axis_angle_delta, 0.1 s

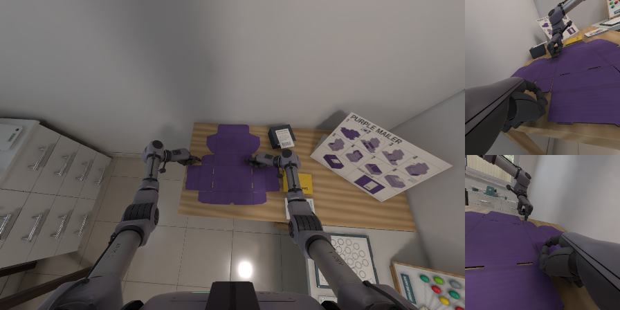R 480 -122 -7, -14 42 -90, 58 77 27, 0, tips 33 78 95, 27 114 120, 5 40 64, -11 37 59, -27 36 54. L 496 244 -2, -14 -26 -96, -47 87 -17, 0, tips 33 -78 95, 26 -104 123, 5 -41 64, -11 -38 59, -27 -36 54. Base. Head 0 69. Camera 216 0 856, 36 0 -93, 0 -100 0

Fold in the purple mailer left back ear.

right position: -0.5 -0.1 -1.0; rotation: -0.82 0.55 -0.13 3.7; thumb: 0.0 0.1 0.0; index: -0.2 -1.9 0.5; middle: 0.0 0.0 0.0; ring: 0.0 0.0 0.0; little: 0.0 0.0 0.0
left position: -0.3 -1.1 -0.2; rotation: -1.00 0.05 -0.06 8.3; gripper: 0.0; thumb: 0.0 0.0 0.0; index: 0.1 -1.0 -0.3; middle: 0.0 0.0 0.0; ring: 0.0 0.0 0.0; little: 0.0 0.0 0.0
base: 0.0 0.0 0.0
head: -0.1 0.0
